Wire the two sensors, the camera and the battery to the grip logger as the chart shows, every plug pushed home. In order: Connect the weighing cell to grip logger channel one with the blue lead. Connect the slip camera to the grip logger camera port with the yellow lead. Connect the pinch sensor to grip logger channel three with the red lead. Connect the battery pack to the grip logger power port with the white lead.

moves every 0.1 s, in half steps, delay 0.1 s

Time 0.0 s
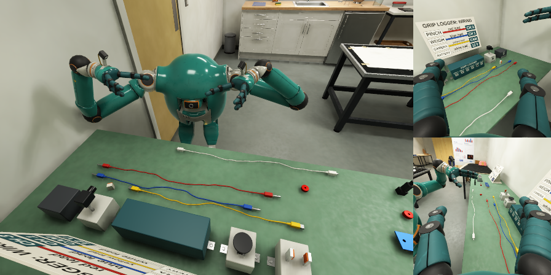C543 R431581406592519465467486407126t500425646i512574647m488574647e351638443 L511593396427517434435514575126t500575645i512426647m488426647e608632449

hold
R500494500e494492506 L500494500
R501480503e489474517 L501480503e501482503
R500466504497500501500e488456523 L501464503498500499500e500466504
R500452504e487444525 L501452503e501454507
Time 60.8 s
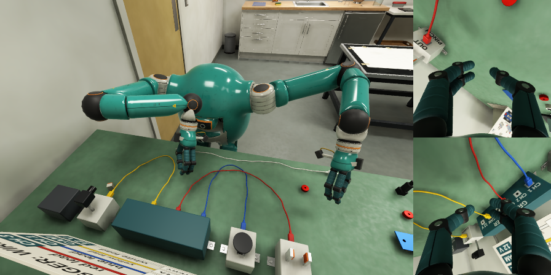C543 R473639356480586454547467418026t500477645i512521647m488521647e411582376 L600639325495587451578533552026t500522645i512479646m488479647e632586422

R503510529523528487500e500488504 L541510524525472500500
R502510530522528489500 L544508524523470499500
R504508534519530490500 L546508525522470498500
R503506536518530492500 L547506527519468499500
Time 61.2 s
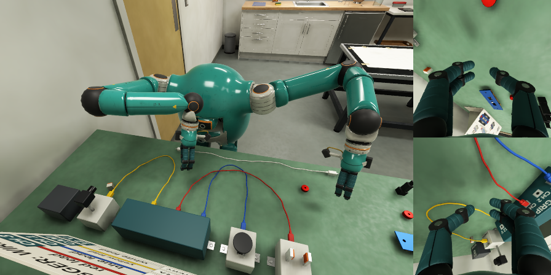C543 R473642363480594473525478406026t500477645i512521647m488521647e411581376 L610642331504594468564522573026t500522645i512479646m488479647e631584420

R503504536515532492500 L548504528517466498500
R502504538514532494500 L551502527515466497500
R503502536514532496500 L549502527513466498500
R504502534511530497500 L548502526511468497500
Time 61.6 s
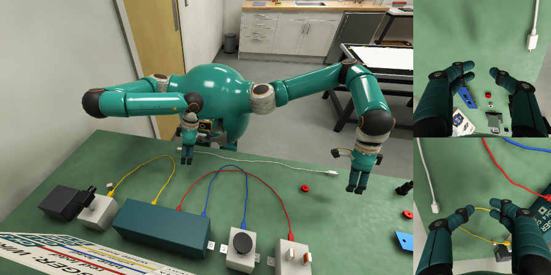C543 R474643372480597488500488401026t500477645i512521647m488521647e411582376 L621642337512598481544512589026t500522645i512479646m488479647e631582421

R503500529508526498500 L538502523508474498500e500502504
R502500522505518498500 L527500517505482498500
R501500512503510499500 L516500509503490499500
hold
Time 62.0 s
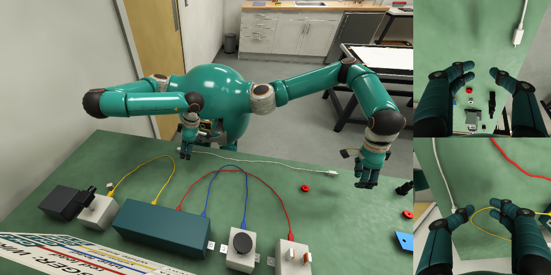C543 R475643378481598497483493402026t500477645i512521647m488521647e411582376 L628643342515598489528506596026t500522645i512479646m488479647e631582422

hold
hold
B497498500
B488491499
B476483498
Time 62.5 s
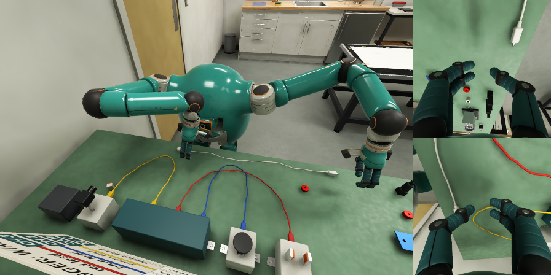C543 R475643378481598497482494402026t500477645i512521647m488521647e410582378 L629643342515598490527506596026t500522645i512479646m488479647e629582424

B467476498
B465474498
B469478498
B478485499
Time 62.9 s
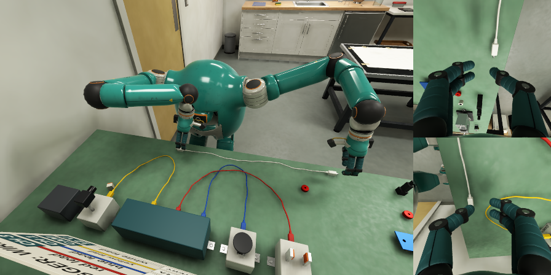C543 R467643396481598497482493402026t500477645i512521647m488521647e403582395 L621642358516598489528506596026t500522645i512479646m488479647e623582439

hold
hold
hold
hold
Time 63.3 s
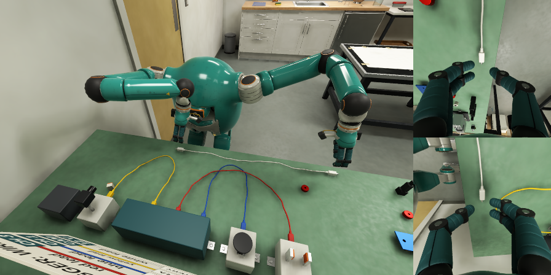C543 R466643399481598497482494402026t500477645i512521647m488521647e402582398 L620643362516598489528506596026t500522645i512479646m488479647e622582442

hold
hold
hold
hold
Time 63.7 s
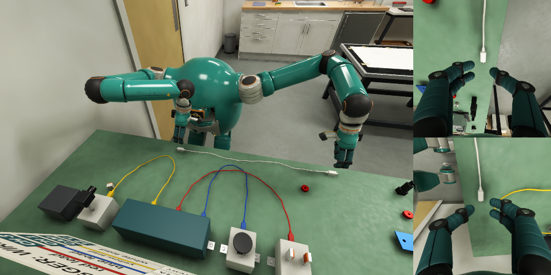C543 R466643399481598497482494402026t500477645i512521647m488521647e403582398 L620643362516598489528506596026t500522645i512479646m488479647e622582442

R497522501 L496522503
R495546504 L494544503
R496562503 L495560502
R500566500 L497564501
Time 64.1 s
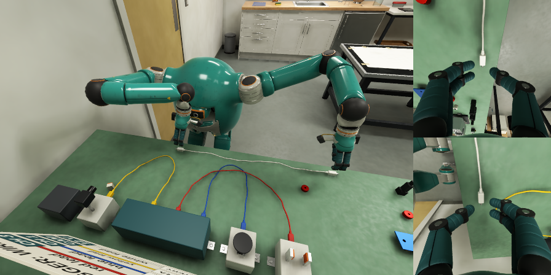C543 R465650400481598497482494402026t500477645i512521647m488521647e402587396 L619649362516598489528506596026t500522645i512479646m488479647e622582441

R500556500 L499552502
R499540502 L500536500
R499520502 L500520500
R500506500
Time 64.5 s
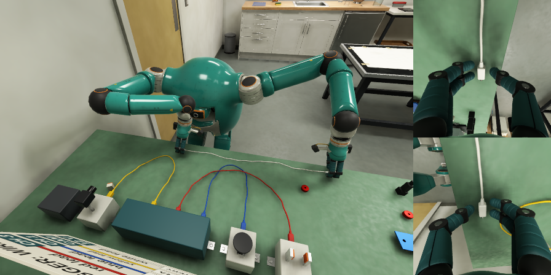C543 R465660400481598497482494402026t500478645i512521647m488521647e403592395 L619659362516598489528506596026t500522645i512479646m488479647e622582439

hold
hold
Rt500504501i500495500m500495500 Lt500496501i500504501m500506500
R501506498 L498506499
Rt500504500i500495500m500495500 Lt500496500i500505500m500506499
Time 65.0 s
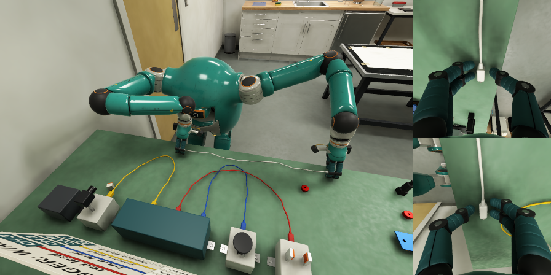C543 R465660400481598497482494402023t500479645i512520647m488519647e403592395 L619659363516598489528506596023t500521646i512479647m488482647e622582439

R500504496t500505500i500495500m500495500 L499506497t500494500i500506500m500506500
R500496496t500505500i500495500m500495500 L498498499t500494500i500506500m500506500
R501486498t500505500i500495500m500495500 L499486502t500495500i500506500m500505500e502506505
R503472499t500505500i500495500m500495500 L499472502t500500499i500506499m500501499
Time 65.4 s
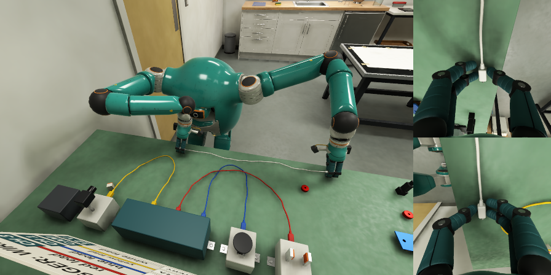C543 R465659399481598498482494402013t500484646i512514647m488514647e403592395 L618659362515598489528506596013t500515646i512484647m488487647e622582440

R503466499t500500499i500495500m500499500 L499468502t500500499i500506499
R501478498t500500499i500494499m500500499 L498478499i500506499
R500494500t500507497i500496498m500494497 Li500505500
Rt500518493i500491496m500486495 L500500500t500495498i500502499m500504499
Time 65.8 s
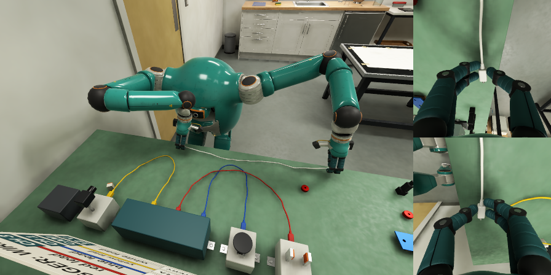C543 R466654399481598497482494402010t500484646i512510647m488513647e403589395 L618653362515598489528506596011t500516646i512490647m488487647e622582441

Rt500522491i500488494m500484494 Lt500485494i500509496m500512496
Rt500520491i500487493 Lt500476488i500516492m500518492
Ri500486493m500483493 Lt500474486i500519490m500520490
R501486498498494499500 L494486499500504500500
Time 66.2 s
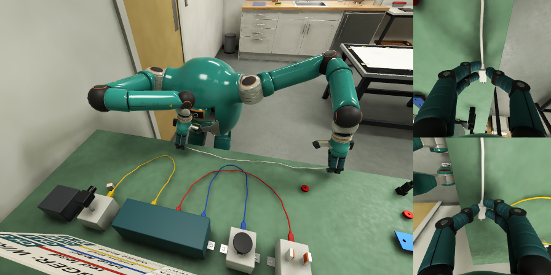C543 R466654399481598497482494402007t500487645i512510646m488513647e403589395 L618654363515598489528506596007t500514645i512491646m488488646e622582441

R501460494496484495500t500520490m500482492 L482462499499514502500t500476487
R498440483491476495500i500485493 L463442496495522504500
R496430470489470499500t500521490 L443434492493524505500
R494428460488468501500i500484493m500481492 L430432487490524501500e504508497
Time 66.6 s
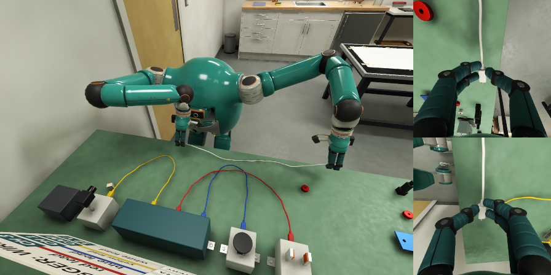C543 R466645397484598490495489401007t500487645i512510646m488512647e400583398 L612644362512598485538509592006t500513644i512491646m488488646e622582443

R491432457486470501500t500522489m500481491 L423434483488522501500e505510487
R491436454485470503500i500484492m500480491 L416438482487520502500e502506479
R490440451486470506500t500522488i500483492 L415440481486520501500e501504469
R488442450485472508500t500523488 L415442481487520500500
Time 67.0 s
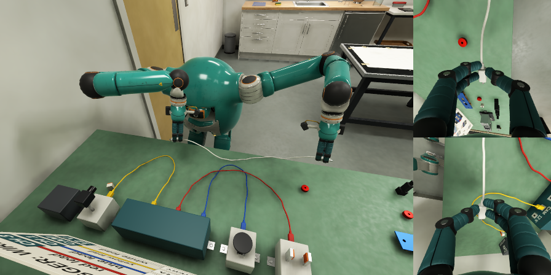C543 R464630386486596477519480404006t500487645i512510646m488512647e397577402 L594630358508596474553518583006t500513644i512491646m488488646e623583439

R488442450484474505500m500479490 L415444481487518500500
R486446449484474505500t500524487i500482491e485480519 L414446479485518499500
R485446449485472508500 L414448479485518499500
R485448449485472508500i500481491m500478490 L414448479484518500500
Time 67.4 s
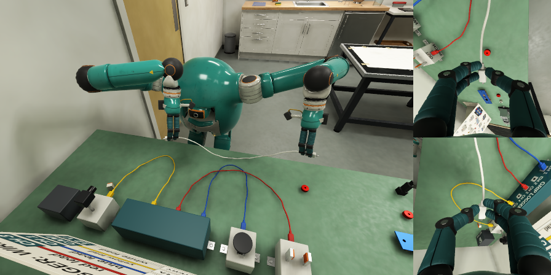C543 R461617375488592464539471413006t500488645i512510646m488512647e394573406 L575617354505593463564525572006t500513644i512491646m488488646e621583426

R485448447483474507500t500525486 L412448478484516500500
R485450447485476508500 L412452478485516499500
R485452449485476508500 L416454480485516499500
R486458454486478506500 L426458481485514499500
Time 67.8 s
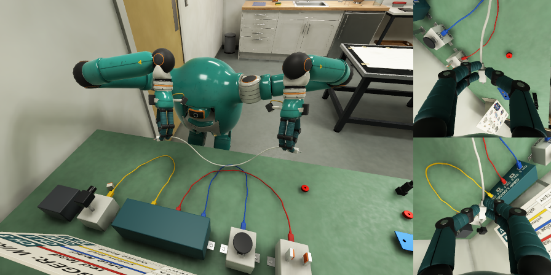C543 R458606363491587452557465426006t500488645i512510646m488513647e392572408 L556606349500588452573533560006t500513644i512491646m488488646e616583408

R489468465489484503500 L441466484489510499500
R493480478494490503500 L462478491493506501500
R497492489 L484492496
R501498498
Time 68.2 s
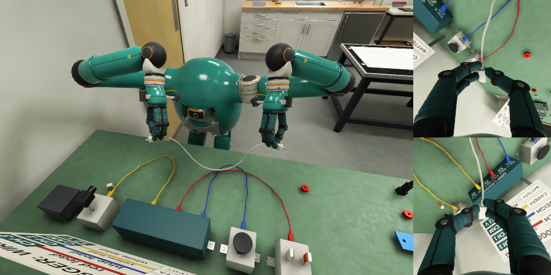C543 R456600356494584445565462435006t500488645i512510646m488513647e391572409 L545600346497584446577537553006t500513644i512491646m488488646e611582398

R502500501498500499500
hold
hold
hold
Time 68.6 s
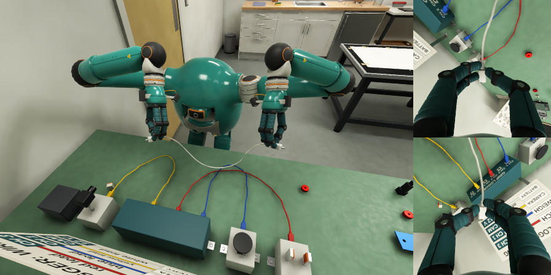C543 R456600356494583445565461435006t500488645i512510646m488513647e390572409 L545600346497584446577537553006t500513644i512491646m488488646e611582399

hold
hold
B501500495
B504500481
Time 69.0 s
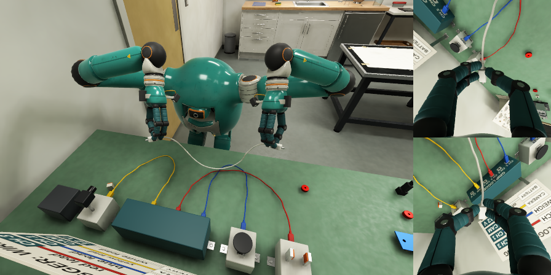C543 R456600356494583445565461435006t500488645i512510646m488513647e390572409 L544600346497584446577537553006t500513644i512491646m488488646e610582398

B508500464
B509500454
B509500457
B506500472
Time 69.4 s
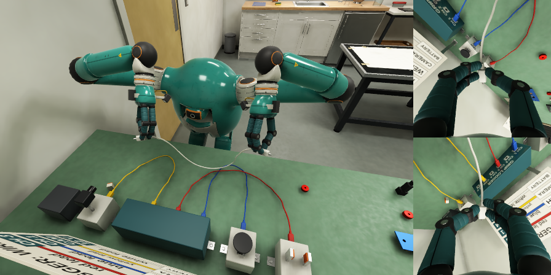C543 R442600358488583446558461428006t500488645i512510646m488513647e382572419 L529600338491584447582537544006t500513644i512491646m488488646e599582381

hold
hold
hold
hold
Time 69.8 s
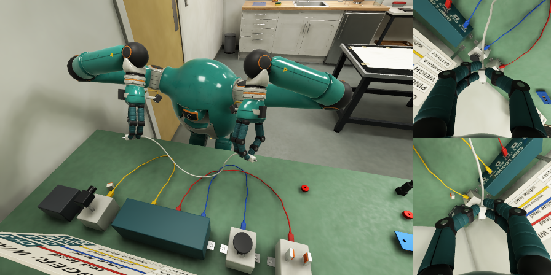C543 R438600359487583446555461426006t500488645i512510646m488513647e381572421 L525600336489584447583537541006t500513644i512491646m488488646e598582379

hold
hold
hold
hold
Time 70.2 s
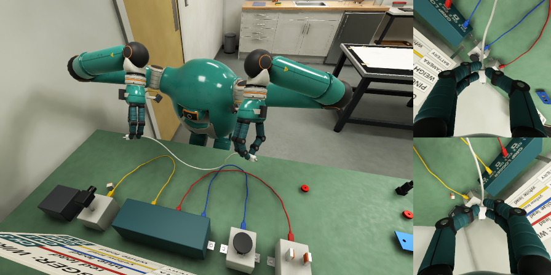C543 R438600359487583446555461426006t500488645i512510646m488513647e381572421 L525600336489584447583537541006t500513644i512491646m488488646e598582379

hold
hold
hold
hold
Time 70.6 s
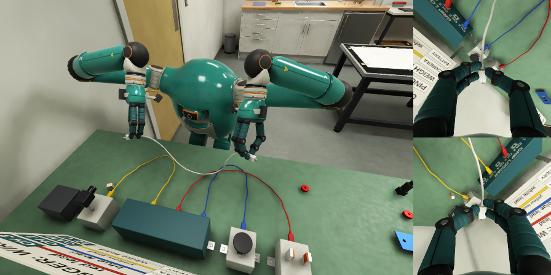C543 R438600359487583446555461426006t500488645i512510646m488513647e381572421 L525600336489584447583537541006t500513644i512491646m488488646e598582379

hold
hold
hold
hold
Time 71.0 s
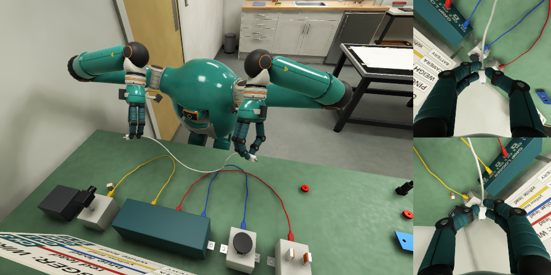C543 R438600359487583446555461426006t500488645i512510646m488513647e381572421 L525600336489584447583537541006t500513644i512491646m488488646e598582379

hold
R477510501501492503500 L473510504499508497500
R452520504502484505500 L446520507498516495500
R430530503502478508500 L422530510498524492500
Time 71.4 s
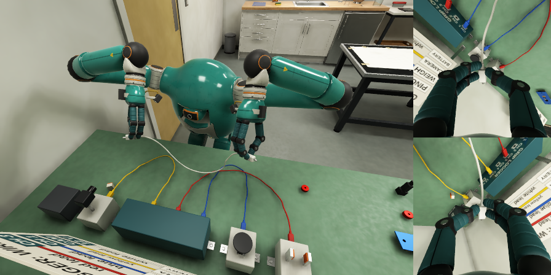C543 R435601359488583446559462429006t500488645i512510646m488513647e376574424 L521601337488584447585536538006t500513644i512491646m488488646e594583375

R421534503501474510500 L410534511499528490500
R418538504503472511500 L406538511500530491500
R418540506504472509500 L404540510500530491500
R418540504504472509500e453528566 L405540508501530489500e418508449
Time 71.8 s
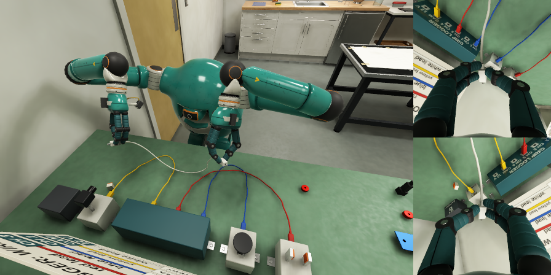C543 R418609360492584446575469441006t500488645i512510646m488513647e363583436 L501609339483585449594530518006t500513644i512491646m488488646e579585361

R418542501506472510500 L407542509501530489500
R419542499507472508500 L408542507502530492500
R420544500508472506500 L409546505505530491500
R423546500510474507500 L408548503507528490500
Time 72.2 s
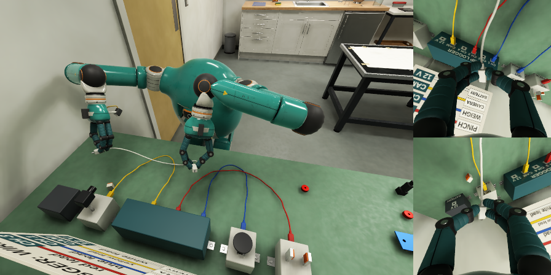C543 R401618360499586449587476457006t500488645i512510646m488513647e356589448 L480619341479587455597522497006t500513644i512491646m488488646e561589352

R427550497512474507500 L408550503509528491500
R429552493513474505500 L411552500511528492500
R431554493514476503500 L415554498514526491500e427522488
R438560489520478501500 L417558494516524491500
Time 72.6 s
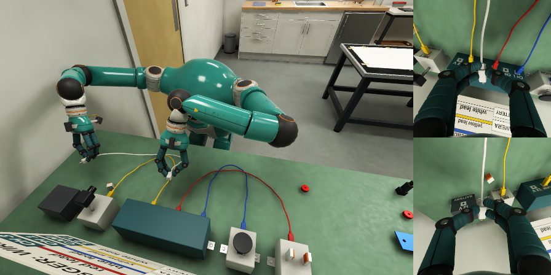C543 R385630360505591458595483473006t500488645i512510646m488513647e354594452 L460630342477592467596516478006t500513644i512491646m488488646e543594348

R444564486522480501500 L421562491520522493500
R457568484526484498500e511520454 L432568486524516493500
R469566481527488496500 L445564484527512492500
R484552483525492495500 L462552486524508493500
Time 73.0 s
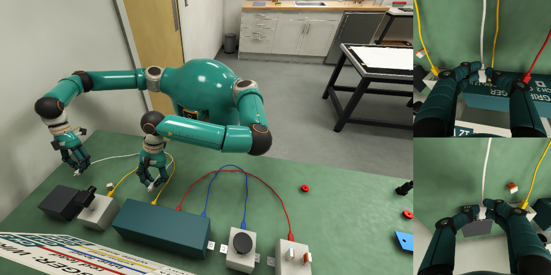C543 R374644357511597477598485484006t500488645i512510646m488513647e356599443 L444644340481597486593514467006t500513644i512491646m488488646e527602348

R493538487520496497500 L477536488518504496500
R499518493 L490518493510500499500
hold
R502500501500500500500 L502500501499500502500
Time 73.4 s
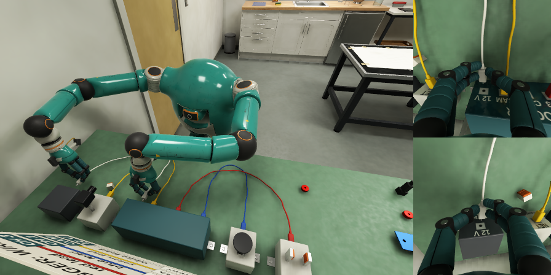C543 R372651355514598488598485485006t500488645i512510646m488513647e359601437 L440651338484599499593515466006t500513644i512491646m488488646e522606349

hold
R500500500
hold
hold
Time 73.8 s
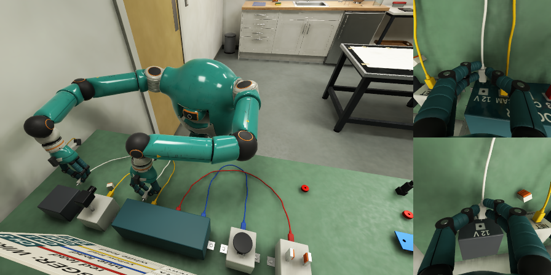C543 R372651355514598488598484485006t500488645i512510646m488513647e359601437 L440651338483598498593516466006t500513644i512491646m488488646e523606348

hold
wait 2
R496502491501500498500 L497498489
R493502483502500496500 L494498481501500498500
R493502478 L493498478
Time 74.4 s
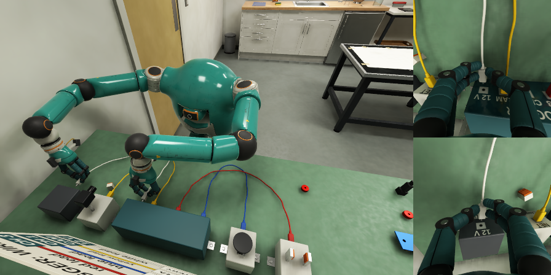C543 R372651354515598489597483485006t500488645i512510646m488513647e360602434 L439651336483599498593515466006t500513644i512491646m488488646e521606349

R493502478501500498500 L494498477
R493502478 L494498477
R494500477 L494500477
R494500474 L494500474
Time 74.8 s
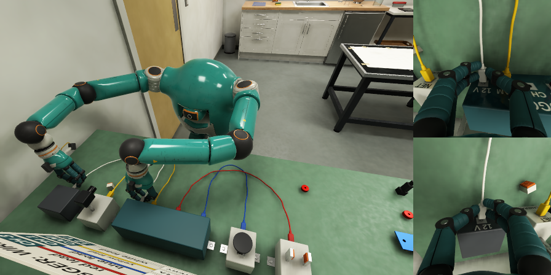C543 R371651350516598490597482485006t500488645i512510646m488513647e363603429 L438650332484599499593515466006t500513644i512491646m488488646e519605349

R493502471 L493500471
R492502473 L494502474
hold
hold
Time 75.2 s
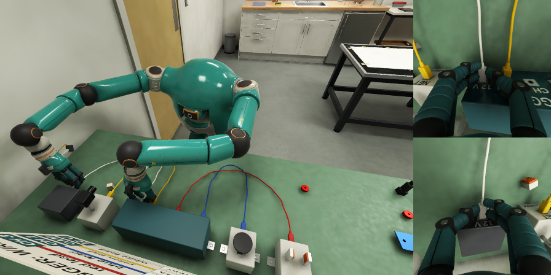C543 R370651348516598491597482485006t500488645i512510646m488513647e365603427 L438650330484599499593515466006t500513644i512491646m488488646e517605350

R495502484
R498500492 L498500492
R500500500 L500502500
R500500500 L500502500
L500500500
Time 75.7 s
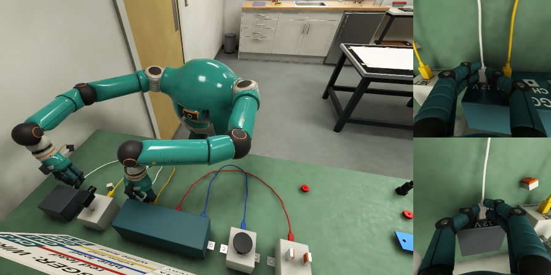C543 R370651348516598490597483485006t500488645i512510646m488513647e363603428 L438651330484599499593515466006t500513644i512491646m488488646e519606349

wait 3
Rt500522489i500484492m500480491 L499500497t500479489i500516492m500518492
R499500497t500510495i500494496m500491495 Lt500490495i500505496m500507496
Rt500495500i500507500m500503499 L499498497t500504500i500492500m500495500
R500494500t500490501i500511500m500508499 L500492500t500509501i500488501m500491500
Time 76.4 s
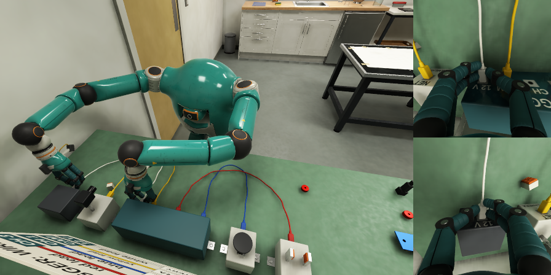C543 R370651348516598490597483485007t500487645i512511646m488514647e363603429 L438651330484599498593515466008t500514644i512490646m488487646e519606349

R503470506t500489501i500512501m500508500 L501472507497498501500t500509501i500488501m500491500
R506446519496500503500t500493501i500508501m500506500e490468522 L504450518496498500500i500493501m500494500e504466500
R510426540492504507500t500498500i500502500m500502500 L509430539488496501500t500502500m500498500
R516420559490506510500 L515422560480494499500
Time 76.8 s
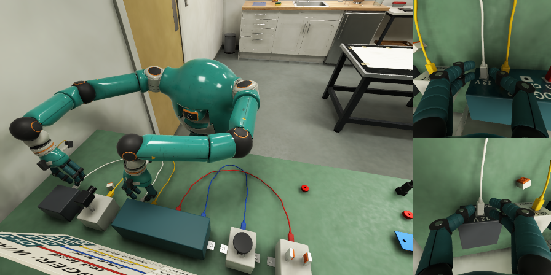C543 R371643351514598487598484485027t500477646i512522647m488521647e361597434 L438643333483598495593514467027t500523645i512479647m488479646e520599349

R519426574486508513500 L519428574471492498500
R522438582484510517500 L520440581465492497500
R524452583484510517500 L521454584465490497500
R522464578483508516500 L519464578469490499500e488440518
